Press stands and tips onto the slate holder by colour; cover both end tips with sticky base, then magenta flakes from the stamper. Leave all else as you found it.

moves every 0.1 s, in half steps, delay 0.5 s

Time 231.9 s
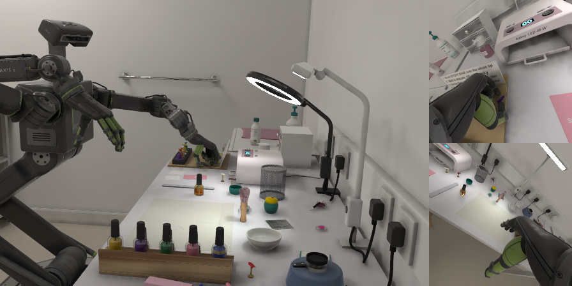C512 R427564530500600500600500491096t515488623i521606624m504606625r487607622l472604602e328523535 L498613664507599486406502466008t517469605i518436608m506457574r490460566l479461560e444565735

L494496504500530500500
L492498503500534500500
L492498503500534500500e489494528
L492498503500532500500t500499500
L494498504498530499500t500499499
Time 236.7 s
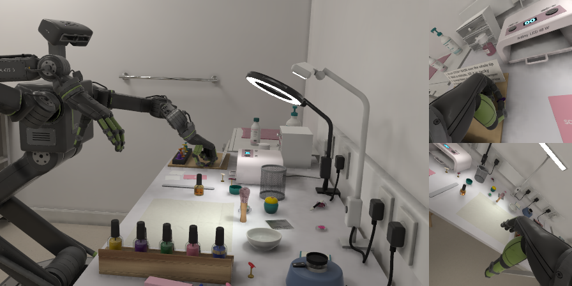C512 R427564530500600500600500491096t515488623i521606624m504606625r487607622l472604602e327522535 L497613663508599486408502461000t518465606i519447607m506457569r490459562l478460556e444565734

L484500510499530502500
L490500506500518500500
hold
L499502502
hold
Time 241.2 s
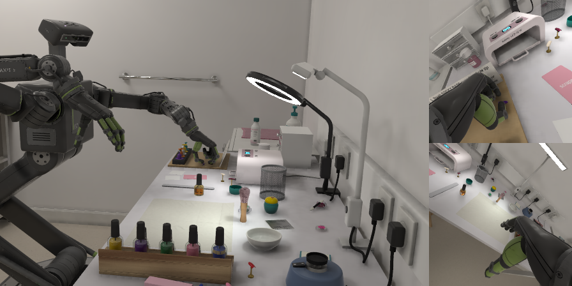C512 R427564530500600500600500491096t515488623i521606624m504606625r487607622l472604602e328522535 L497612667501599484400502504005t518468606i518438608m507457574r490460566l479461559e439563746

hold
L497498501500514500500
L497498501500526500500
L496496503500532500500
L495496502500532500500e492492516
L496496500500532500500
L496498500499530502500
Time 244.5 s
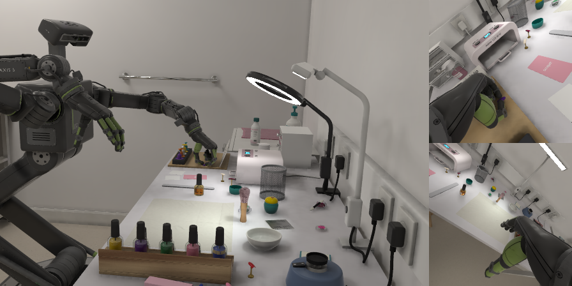C512 R427564530500600500600500491096t515488623i521606624m504606625r487607622l472604602e327522535 L495613666496599485407501537000t518464606i519445608m507457574r490460566l479461559e437563750

hold
hold
Lt500497499m500500498r499499499l500500499
Lr499499498l500500498
Lm500499498
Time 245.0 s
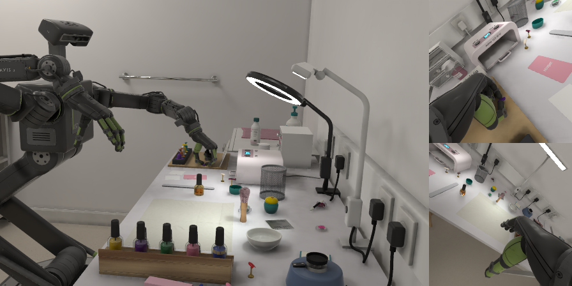C512 R427564530500600500600500491096t515488623i521606624m504606625r487607622l472604602e327522535 L496613666496599485407502537000t518465606i519446608m507457571r491460563l479461557e437563750

Lm500499498r500499498l500499498
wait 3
L496502505
L491502505
L487502505
L487502505m500500501l500500501
L490502502r500500501
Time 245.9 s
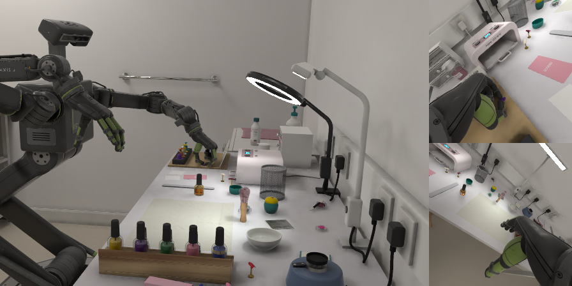C512 R427564530500600500600500491096t515488623i521606624m504606625r487607622l472604602e327522535 L496613666496599485407502537000t518465606i519446608m507456566r490459559l478459553e437563750

hold
hold
Ll501501500
hold
hold
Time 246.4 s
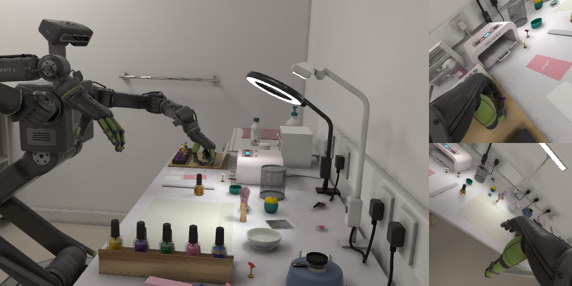C512 R427564530500600500600500491096t515488623i521606624m504606625r487607622l472604602e328522535 L494613667496599485407502536000t518464606i519446608m507456566r490459559l478459553e437563751

hold
L497500501
hold
L499498502
L499496502
L499494502
hold
hold
L501496503
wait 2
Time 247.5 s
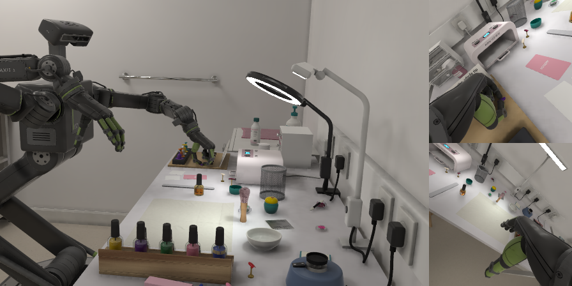C512 R427564530500600500600500491096t515488623i521606624m504606625r487607622l472604602e327522535 L493613667495599485407501537000t517464606i519446608m507456567r490459560l479460554e437563752

hold
hold
hold
L492500503500496500500t500499500m500501501r500500501l500500501
L486498506500490500500
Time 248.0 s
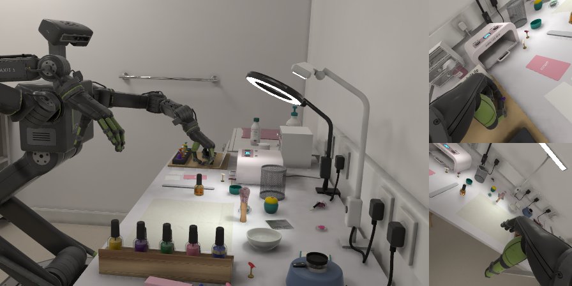C512 R427564530500600500600500491096t515488623i521606624m504606625r487607622l472604602e327522535 L493612667496599485407501537000t517464606i519446608m507456567r490459560l479460554e437563752

L483498507498488499500m500500502
L485498508499488497500r500500501e496494507
L490500506
Li500502499l501500501
hold
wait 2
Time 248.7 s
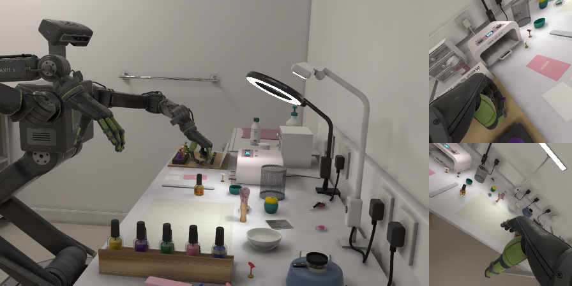C512 R427564530500600500600500491096t515488623i521606624m504606625r487607622l472604602e328522535 L491612667497599484405502531000t517465606i519446608m507456568r490459561l478460555e436563753

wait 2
L499496502
L499490502499500502500
L499484502
L499482502m500501501r500500501
L499478502
L501476503
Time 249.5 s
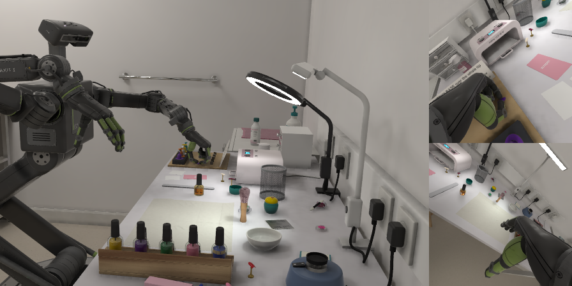C512 R427564530500600500600500491096t515488623i521606624m504606625r487607622l472604602e328523535 L490612668498599485404502528000t517465606i519446608m507456569r490459562l479460556e436562753

L501476503
L499476502
L499476502
L497476501
L492476503
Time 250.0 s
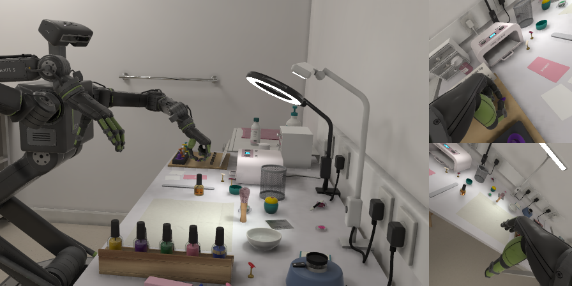C512 R427564530500600500600500491096t515488623i521606624m504606625r487607622l472604602e328523535 L490609668497599484404502528000t517465606i519446608m507457570r490459562l479460556e436560753

L487480505
L482486509
L478490509
L473494509
L473498509
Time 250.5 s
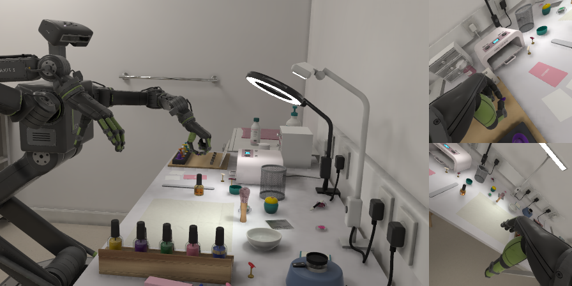C512 R427564530500600500600500491096t515488623i521606624m504606625r487607622l472604602e328523535 L490603668497599484404502528000t517465606i519446608m507457570r490459562l479460556e436558754

L473500509
L473500509
L473498509
L475498510
L473500509e491494509
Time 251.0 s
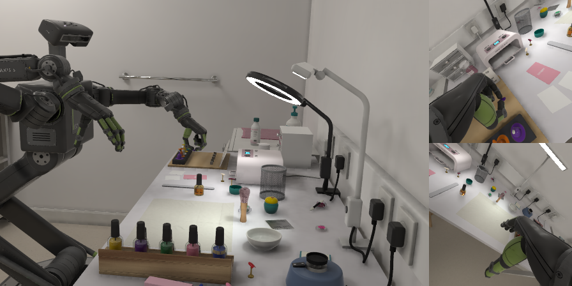C512 R427564530500600500600500491096t515488623i521606624m504606625r487607622l472604602e328523535 L484599669497599484404502528000t517465606i519446608m507457570r490459562l479460556e434556756

L473500509e491494509
L473498509e490496511
L476500508e491500509
L483502507e494500508
Re500504500 L491506505
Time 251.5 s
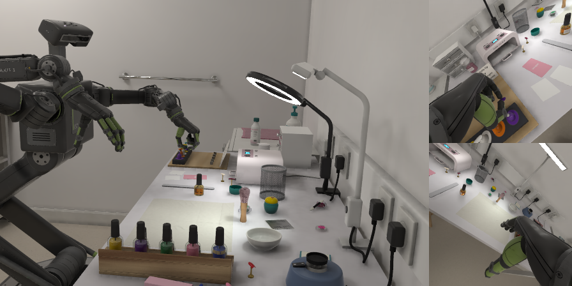C512 R427564530500600500600500491096t515488623i521606624m504606625r487607622l472604602e328523535 L477599672497599484404502528000t517465606i519446608m507457570r490459562l479460556e431557760

L495506502
hold
hold
hold
hold
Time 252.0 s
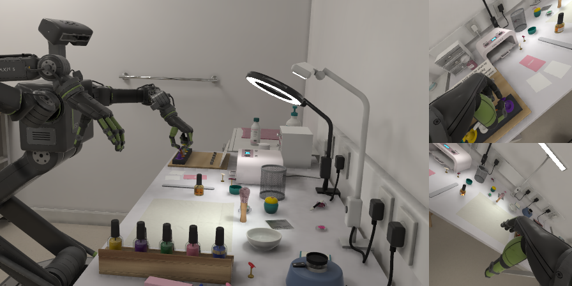C512 R427564530500600500600500491096t515488623i521606624m504606625r487607622l472604602e328523535 L471600674497599484404502528000t517465606i519446608m507457570r490459562l479460556e429556763

hold
hold
L501502503
L501506503
L501508503
L501508503
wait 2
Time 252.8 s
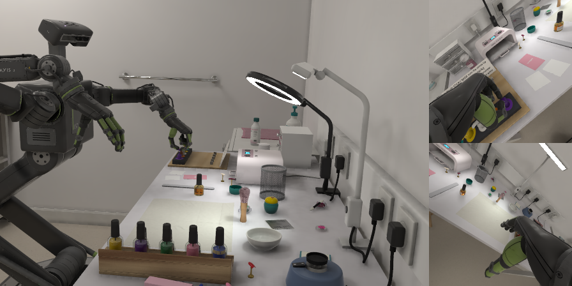C512 R427564530500600500600500491096t515488623i521606624m504606625r487607622l472604602e328523535 L470600674497599485404501528000t517465606i519446608m507457570r490459562l479460556e429555763

hold
Lt500499500i500501500
Lt501500500i500501500
Lt500502500i500498500
Lt500505502i500495500
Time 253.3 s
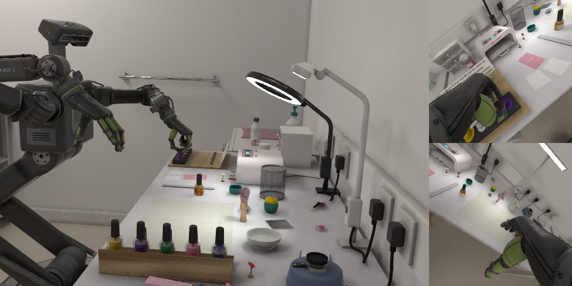C512 R427564530500600500600500491096t515488623i521606624m504606625r487607622l472604602e328523535 L471602674497599484404502528000t517465606i519447608m507457570r490459562l479460556e428556764

Lt499505500i499495500
Lt500503500i499494500m500500501l500500501
Lt500499499m500500502r500500502l500500502
hold
L500494500m499500502r500501503
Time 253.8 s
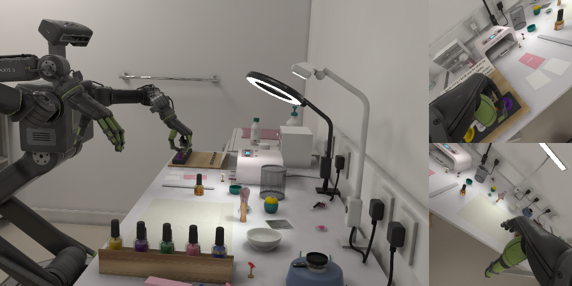C512 R427564530500600500600500491096t515488623i521606624m504606625r487607622l472604602e328523535 L471602674497599485404501528000t518466606i519446608m507457570r490459562l479460556e428556764

L500488500m499500502l500501501
L501486503
Lm500499502l500501501
hold
hold
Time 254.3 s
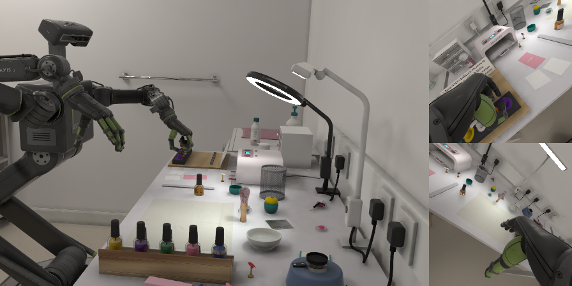C512 R427564530500600500600500491096t515488623i521606624m504606625r487607622l472604602e328523535 L471602674497599485404501528005t518468606i518439608m507457572r490459564l479460558e428556764

hold
L498500499513500495500t500495500i501505500
L499498497524500492500
L500496496518500495500i500505500
L500498500i500505500
L499504502i500505500
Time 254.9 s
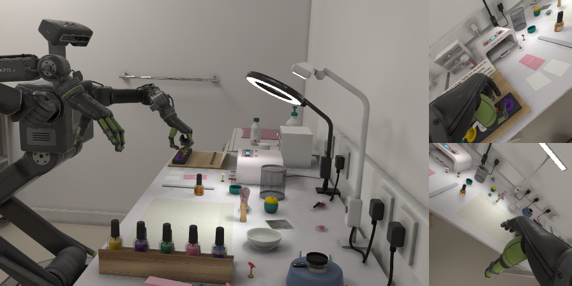C512 R427564530500600500600500491096t515488623i521606624m504606625r487607622l472604602e328523535 L471600674497599485404502528005t517468606i518439608m506456574r490460566l479461559e428555764

L499506502500500500500t500499500i501505500
L501504503t500498500
Lt500496500
hold
L499502502t500496500
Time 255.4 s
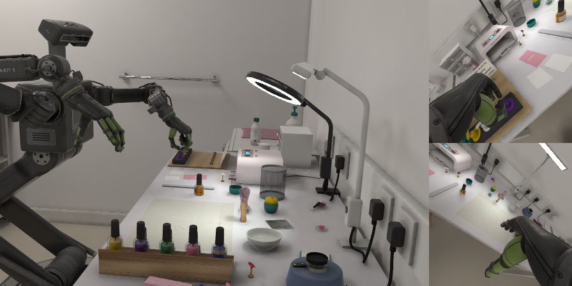C512 R427564530500600500600500491096t515488623i521606624m504606625r487607622l472604602e328522535 L471600674500600496404502529000t518463606i519444608m506456574r490460566l479461559e432554759

Lt501497498i501505497m500500499
Lt501496497m500500498r500500499l500499499
Lt501496497i501506496m500500497r500500498l500499498
L502506501t501495497m500500497r500500497
L499508502i501507496m500500497l501500498
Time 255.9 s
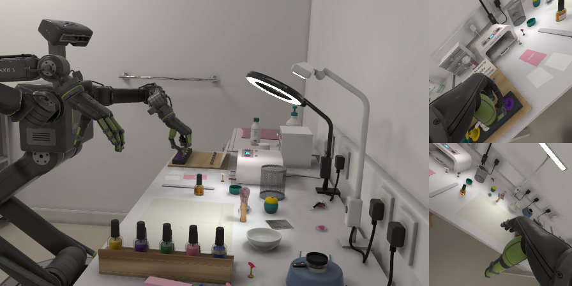C512 R427564530500600500600500491096t515488623i521606624m504606625r487607622l472604602e328522535 L471601674501600496404502529000t517460606i519448608m506456574r490460566l479461559e432554759

L499512502t501494497r500499498
L499514502t501493497i500507496
Lm500500499r499499498l500500499
Lt501492497
L501504503i501508496m500500499
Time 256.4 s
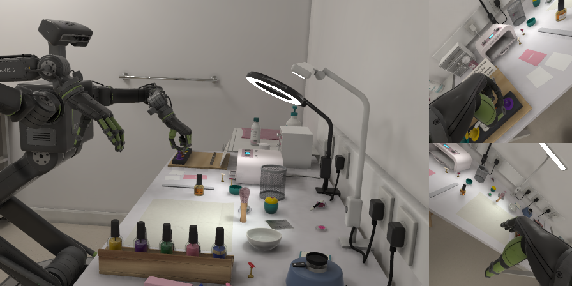C512 R427564530500600500600500491096t515488623i521606624m504606625r487607622l472604602e328522535 L471601674501600496404502528000t518460606i520449608m506456572r490460564l478460558e432554759

L501498503t503491496i502509495m500500499r500500499l500499499
L501498503
L501498503t502490495i501510494m500500499
Li502510493m500500499r500500499
Lt503489494i502511493m500500499l501500499
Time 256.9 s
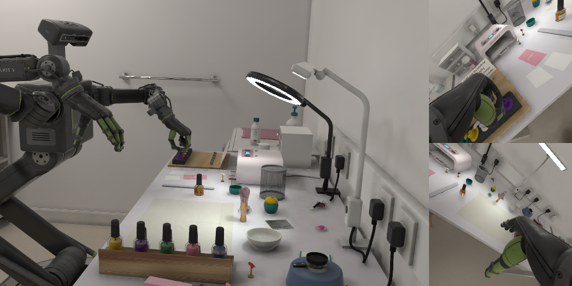C512 R427564530500600500600500491096t515488623i521606624m504606625r487607622l472604602e327522535 L470602673501600496404502529000t516459604i519450606m506456569r490459562l479460556e432555759

Lt503488493i502511492m500500499
Li502512492m500500499r500499499l500500499
L499496502t503487492i502512491m500500499
L499486502t503486492i502513491m500500499
L502474501t503490495i502509494m500500497r500499497l500499498
L502464501t502496498i501504497
L499460502t501500500i500500499m500500497l500499498
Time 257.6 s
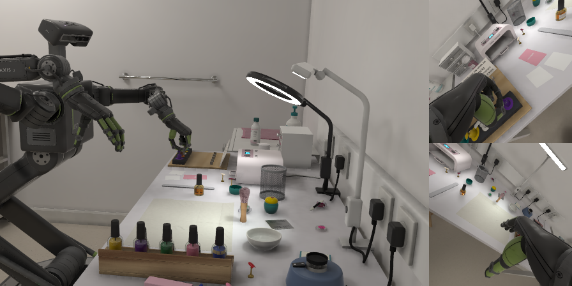C512 R427564530500600500600500491096t515488623i521606624m504606625r487607622l472604602e328522535 L471601674500600496404501528000t516459605i520450607m506456567r490459560l479459554e432555759

L499472502m500499499
Lt501501499m500500502r500500501l501501501
Lt501500499m500500503r500501502l501501502
Lm500501503r500501503
L501498503m500500502l500501502
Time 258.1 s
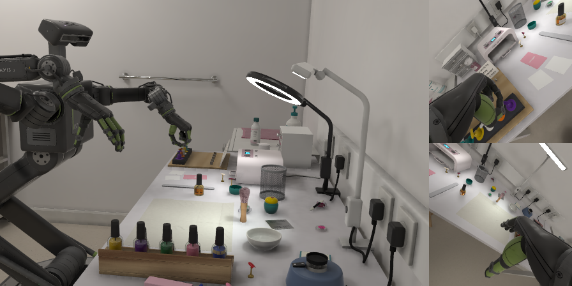C512 R427564530500600500600500491096t515488623i521606624m504606625r487607622l472604602e328523535 L471596674500600496404502529000t517459605i520450607m506456564r490457557l478458552e432553759

R499488502e500490500 L501490503m500500502e500488500
R499472502e500474500 L501474503r500500501e500472500
R501456503e500460500 L499458502e501460498
R501446503e502456501 L499448502e501454498
R501448503e502458501 L499448502e501456498
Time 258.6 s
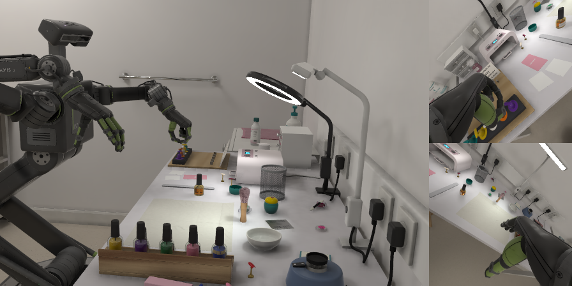C512 R427564530500600500600500491096t515488623i521606624m504606625r487607622l472604602e328523535 L471593674500600496404501529000t517461605i519449607m506456566r490458559l479459553e432551759

R499458502e500462500 L501458503e501460498
R499460502e500462500 L501462503t500498500e501462498
R501462503e500462500 L499464502e501464498
R499472502e500464500 L499472502e500468500
R499488502e498478499 Le500482500
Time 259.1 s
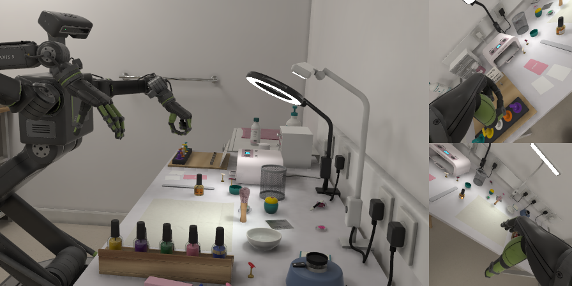C512 R427556530500600500600500491096t515488623i521606624m504606625r487607622l472604602e328515535 L471585674501600496404502529000t517461605i519449607m506456568r490458560l478460554e432543759

hold
R501498503
hold
hold
Lt501499500i500501500
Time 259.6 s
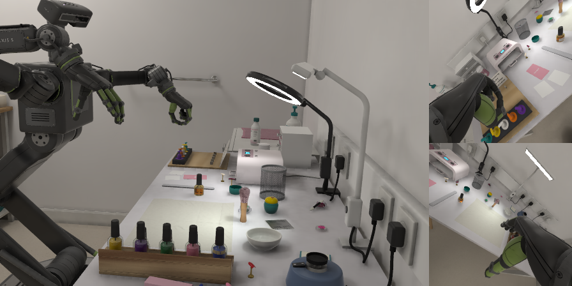C512 R427546530500600500600500491096t515488623i521606624m504606625r487607622l472604602e328505535 L471575674500600496404502529000t517460605i519449607m506456568r490458560l478460554e432533759

Lt501503505i499495508m500500504
Lt500517516i498475518m499497528r500501502l501500501
Lt498538519i500457518m498476550r500501503l501500502
Lt498543513i502455508m499445550r500502503l501501504
Lt500532503i505470498m500446530r500501503l500501504
Lt500517498i505486497m502465509
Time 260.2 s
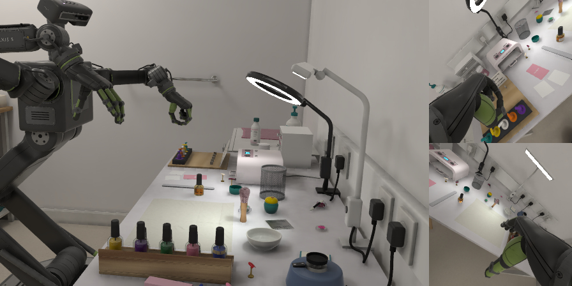C512 R427546530500600500600500491096t515488623i521606624m504606625r487607622l472604602e328504535 L471575674500600496404501529000t517460605i519448607m506456568r490458560l478460554e432533759

Lt499509498m501483500r500500502
Li502498500m501491500
Lr500499501
Rr500499500
Ri501500500m501500500r500480501l501492504
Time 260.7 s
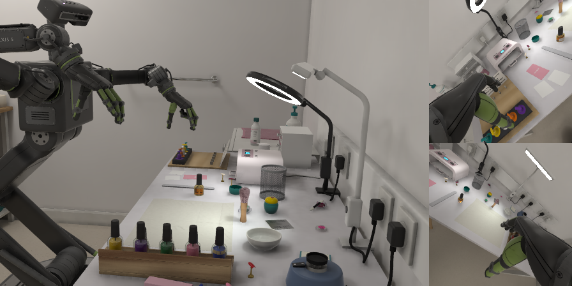C512 R427546530500600500600500491096t515488623i521606624m504606625r487607622l472604602e328504535 L471575674500600496404501529089t516506625i521397625m505406626r490460564l479461559e432533759

Ri502500500m502500500r501448487l503463506
Rr502437457l507439486
Ri502500500r502457447l507445457
Rr502485460l505472453
Rr501498486l501496471
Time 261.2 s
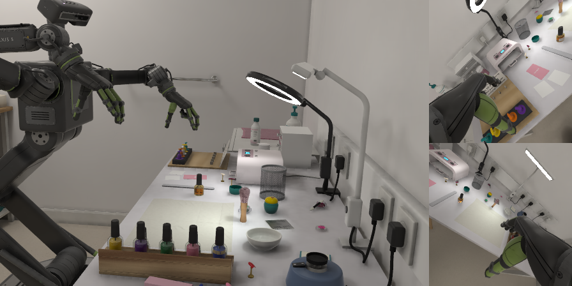C512 R427546530500600500600500491096t515488623i521606624m504606625r487607622l472604602e328504535 L471575674500600496404501529096t515512623i524395625m506394626r490460566l479461559e432533759

Rr500500498l500500493
Rr500500498l500500498
Rr500500498l500500498 B500496501
Rr500500498l500500498 B500488505
Rr500500498l500500499 B500478509
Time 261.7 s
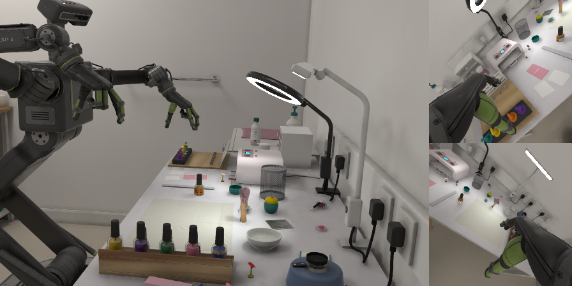C512 R427546530500600500600500491096t515488623i524605624m506606625r490540570l479538565e328504535 L471575674500600496404501529096t515512623i524396625m506394626r490460566l479461559e432533759

B500469513
B500460515
B500452518
B500447521
B501442524
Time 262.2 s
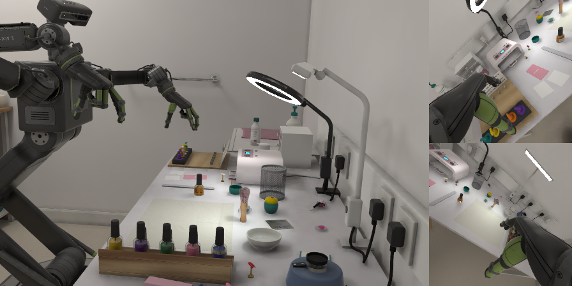C512 R428545529500600500600500492096t515488623i524605624m506606625r490540568l479538560e328504533 L470575673500600496404502528096t515512623i524396625m506394626r490460566l479461559e431533757

B501440524
B501439524
B500440524
B500441524
B501445522
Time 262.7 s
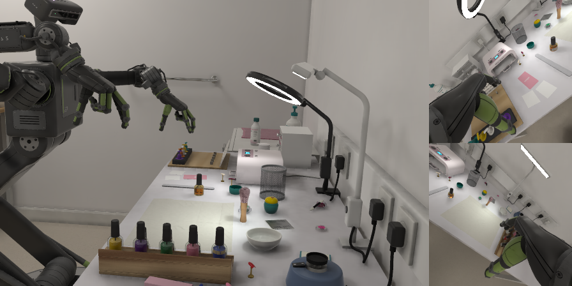C512 R434545509500600500600500498096t515488623i524605624m506606625r490540566l479538560e334504509 L467575656501600496402502521096t515512623i524396625m506394626r490460566l479461559e423533740

B501450520
B500456517
B500464514
B500473511
B500483507
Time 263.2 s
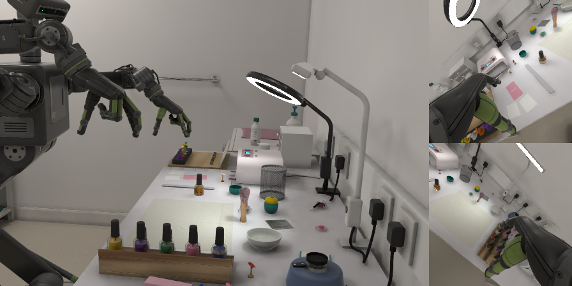C512 R445546485500600500600500507096t515488623i524605624m506606625r490540566l479538560e345504476 L464575633501600496401501512096t515512623i524396625m506394626r490460566l479461559e413533714

hold
hold
hold
hold
hold
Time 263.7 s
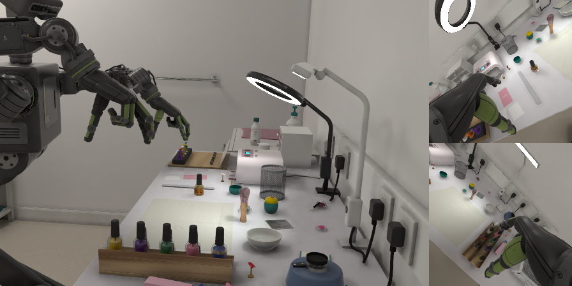C512 R453546470500600500599500513096t515488623i524605624m506606625r490540566l479538560e354504454 L464575619501600497400501507096t515512623i524396625m506394626r490460566l479461559e408533696

hold
hold
hold
hold
hold
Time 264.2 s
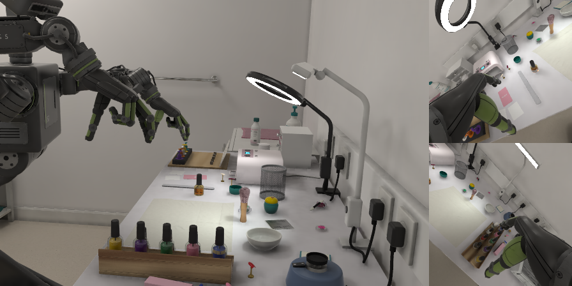C512 R453545471500600500599500513096t515488623i524605624m506606625r490540566l479538560e355504452 L464575620501600496400501507096t515512623i524396625m506394626r490460566l479461559e408533694

hold
hold
hold
hold
hold
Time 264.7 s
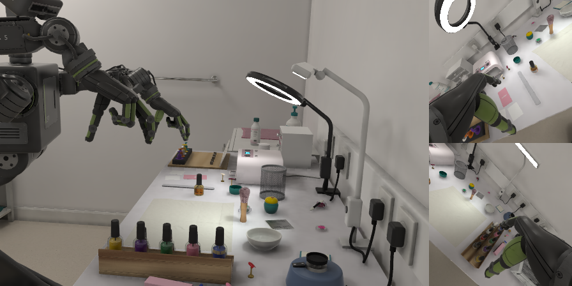C512 R453546470500600500599500513096t515488623i524605624m506606625r490540566l479538560e355504452 L464575619501600496400501507096t515512623i524396625m506394626r490460566l479461559e408533694

hold
hold
R499498502
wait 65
R507508521504500500500t500509501i500488501m500491500 L511508492487496498500t500486502i500510501m500509500
R515522543512502499500t500512501i500485501m500488500 L522516482477494498500t500483502i500512501m500512500
R522534564517502497500t500513501i500487500m500488500 L529522476470492499500t500485501i500511500
R528540576521504497500t500512500i500489500m500488500 L530524475468490498500t500490499i500509499m500511499
R530546584523504498500t500513500i500488500m500488500 L528524474466490497500t500491499i500510499m500511499
R530546584523504498500t500513500i500489500m500488500 L528524474466490497500t500487500i500512500m500512500
R529546586524502496500t500505500i500495500m501494500 L528524474468490498500t500487500i500513500m500512500
R529546586522502495500t500504500i500498500m501495500 L528524474468492498500t500489500i500512500m500512500
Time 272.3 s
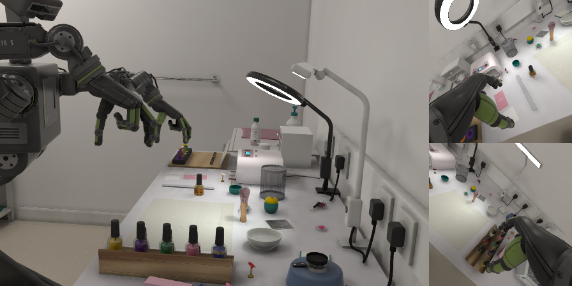C512 R455549476501600506599499512082t515497624i524592626m506597625r490540566l479538560e357505452 L467577616502599486400503504079t515499625i524406626m506403626r490460566l479461559e408535694

R529546583522504495500t500499500m500499500 L528524474468492498500t500493500i500506500m500512500
R530546584524504496500t500509499i499494499m500495499r500500498l500501499 L529524472466490497500t501493499i500504500m500504499r500500499l500500499
R530546584524504496500t500502500i500499500m500498500r500500499 L529524472467490495500t500499500i500503500m500503500r499500500l501500500e499542488
R529546586524504496500t501511499i500495500m500494499r500500499 L529524472469490496500t501491498i500506499m500505499r500500499l500500499e501542485
R529546583521504497500t500498500i500503500m500500501r500500501 L527526471468490498500t502478493i499513497m500513496r500500497l500499498e501548480
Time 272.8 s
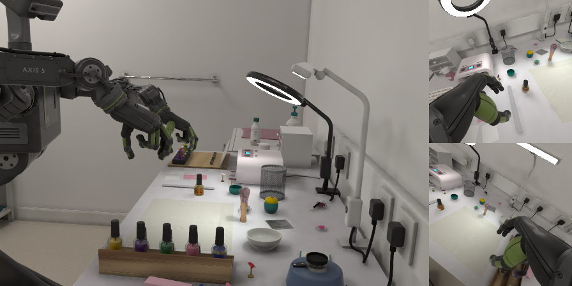C512 R464561498503596527599494509053t515512624i524579625m506582625r490540566l479538560e368511448 L475584607506590457400504493045t515482624i524423625m506420625r490460566l479461559e408545693

R529548583521504497500i500502500m500501500 L527524473468490498500t500496500i500502500m500502500r500500501l500500501
R528548585524504496500 L525522477470492497500t499508502i500496501m500497501
R528546585524504496500 L519520478475492497500m500493503r500500502l500500502
R528548585521502497500 L511512487483496498500
R528548585522502495500 L502502496494498499500
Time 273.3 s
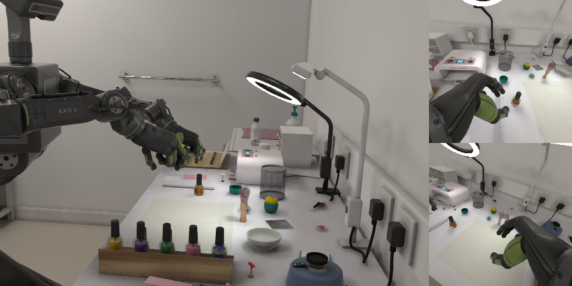C512 R472574521507588547599490503041t516520624i524575625m506576625r490540565l478539559e385536446 L484590598513573433401503484026t516472623i524431625m506431625r490460565l479461559e408556690

R528546585522504495500
R526548584523504498500
R527546582523504498500
R525544577521504497500
R520536563517504497500
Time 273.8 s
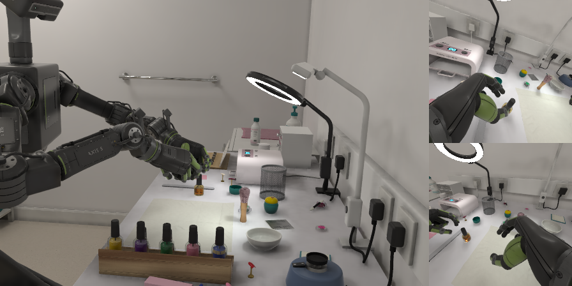C512 R480586542510577562599488499048t515516624i524578625m506578625r490540566l478539559e398566457 L490594592518557420402500478030t515475624i523430625m506430625r490460566l478461560e407568684

R515526547512502497500
R506512523
hold
hold
R498496499
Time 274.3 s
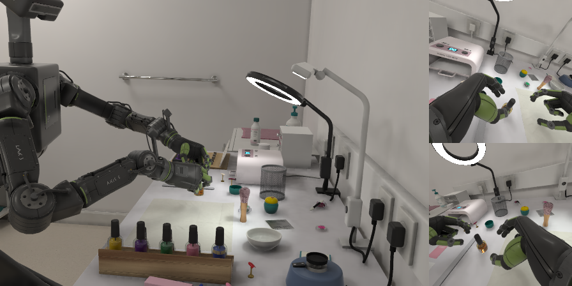C512 R488599566514561578599487493048t515516624i524578625m506578625r490540566l478539559e403588476 L490594592518557420403500477031t515476624i523430625m506430625r490460566l478461560e407569684

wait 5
R498496499 L498496499
hold
hold
hold
R501508516t500503500i500499500m500499500 L503506486
